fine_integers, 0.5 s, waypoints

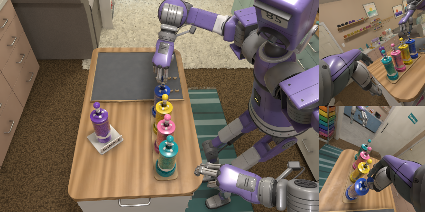R 423 -94 229, 1 0 -100, 50 87 0, 14, tips 15 31 124, 24 59 126, 6 61 125, -10 43 56. L 381 321 224, 21 -36 -91, -80 47 -38, 85, tips 15 4 124, 24 -97 125, 7 -97 125, -10 -40 66. Base. Camera 622 542 849, -18 -62 -76, -97 23 5
42252,-9421,22878,8106,30293,13,1367,1471,3122,12434,2443,5897,12586,574,6081,12546,-987,4334,5584,38128,32142,22402,-14672,26798,-6738,8548,1505,364,12427,2363,-9684,12536,677,-9684,12526,-1024,-4033,6583,0,0,0

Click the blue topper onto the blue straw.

42289,-9495,22296,8104,30292,0,5,1762,5084,11754,2230,4735,12193,529,5211,12222,-986,4343,5587,38132,32158,22385,-14674,26800,-6737,8547,1511,355,12430,2360,-9700,12534,679,-9676,12529,-1022,-4033,6593,9,25,1
